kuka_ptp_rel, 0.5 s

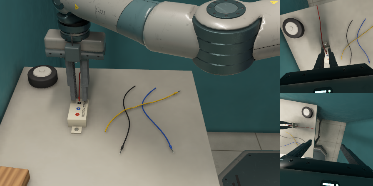R joints 85 22 -60 73 76 -115 46, 718 -177 251, 0 0 -100, 0 -100 0, 128. L joints 82 16 -87 60 83 -87 -51, 759 123 50, 0 0 -100, -100 7 0, 16. Torso joints 676. Camera 652 846 611, -5 -79 -61, -100 2 5

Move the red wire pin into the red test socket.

L: PTP_REL {A1 0.00, A2 -0.14, A3 0.00, A4 -0.29, A5 0.04, A6 -0.06, A7 -0.17}
L: GRIP(1.1)
